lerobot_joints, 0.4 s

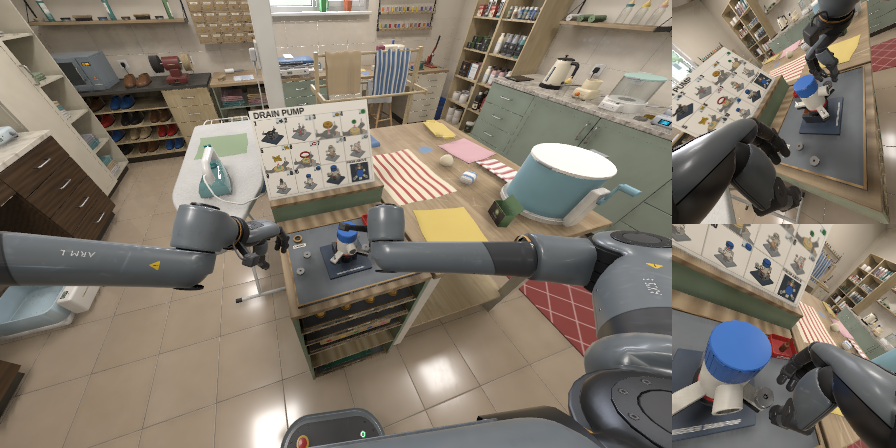R joints 52 65 -74 125 30 -83 102, 538 -171 105, 0 1 -100, 92 -39 0, 30, tips 16 24 124, 26 70 125, 6 70 125, -13 40 67. L joints 107 79 -128 137 37 -30 75, 483 108 163, 0 0 -100, -83 55 0, 42, tips 17 -17 123, 26 -76 124, 6 -76 124, -13 -40 67. Torso joints 703. Base. Head -6 46. Camera 128 -12 620, 70 -8 -71, -11 -99 0
{"right_j1.pos": 51.9, "right_j2.pos": 64.7, "right_j3.pos": -73.8, "right_j4.pos": 125.0, "right_j5.pos": 30.2, "right_j6.pos": -82.8, "right_j7.pos": 102.3, "right_grip.pos": 31, "right_thumb_x.pos": 16.5, "right_thumb_y.pos": 23.9, "right_thumb_z.pos": 123.5, "right_index_x.pos": 25.6, "right_index_y.pos": 69.9, "right_index_z.pos": 124.8, "right_middle_x.pos": 5.6, "right_middle_y.pos": 70.4, "right_middle_z.pos": 124.8, "right_ring_x.pos": -13.1, "right_ring_y.pos": 40.3, "right_ring_z.pos": 66.8, "left_j1.pos": 107.1, "left_j2.pos": 79.0, "left_j3.pos": -127.9, "left_j4.pos": 136.8, "left_j5.pos": 36.9, "left_j6.pos": -30.3, "left_j7.pos": 75.4, "left_grip.pos": 43, "left_thumb_x.pos": 17.0, "left_thumb_y.pos": -17.4, "left_thumb_z.pos": 123.2, "left_index_x.pos": 26.2, "left_index_y.pos": -75.7, "left_index_z.pos": 124.3, "left_middle_x.pos": 5.6, "left_middle_y.pos": -75.6, "left_middle_z.pos": 124.5, "left_ring_x.pos": -13.1, "left_ring_y.pos": -40.3, "left_ring_z.pos": 66.5, "t1.pos": 703.4, "forward.pos": 0.0, "left.pos": 0.0, "turn_left.pos": 0.0, "pan.pos": -6.4, "tilt.pos": 45.5}

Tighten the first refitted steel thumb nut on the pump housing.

{"right_j1.pos": 54.0, "right_j2.pos": 58.3, "right_j3.pos": -74.6, "right_j4.pos": 122.4, "right_j5.pos": 30.2, "right_j6.pos": -86.6, "right_j7.pos": 103.8, "right_grip.pos": 31, "right_thumb_x.pos": 17.8, "right_thumb_y.pos": 24.0, "right_thumb_z.pos": 123.5, "right_index_x.pos": 25.5, "right_index_y.pos": 70.4, "right_index_z.pos": 124.8, "right_middle_x.pos": 5.6, "right_middle_y.pos": 70.3, "right_middle_z.pos": 124.8, "right_ring_x.pos": -13.3, "right_ring_y.pos": 40.3, "right_ring_z.pos": 67.0, "left_j1.pos": 107.0, "left_j2.pos": 78.8, "left_j3.pos": -127.9, "left_j4.pos": 136.5, "left_j5.pos": 37.0, "left_j6.pos": -30.1, "left_j7.pos": 75.3, "left_grip.pos": 44, "left_thumb_x.pos": 17.2, "left_thumb_y.pos": -17.4, "left_thumb_z.pos": 123.2, "left_index_x.pos": 26.2, "left_index_y.pos": -75.7, "left_index_z.pos": 124.3, "left_middle_x.pos": 5.6, "left_middle_y.pos": -75.7, "left_middle_z.pos": 124.5, "left_ring_x.pos": -13.3, "left_ring_y.pos": -40.0, "left_ring_z.pos": 66.0, "t1.pos": 703.5, "forward.pos": -0.1, "left.pos": 0.0, "turn_left.pos": 0.0, "pan.pos": -6.5, "tilt.pos": 45.5}
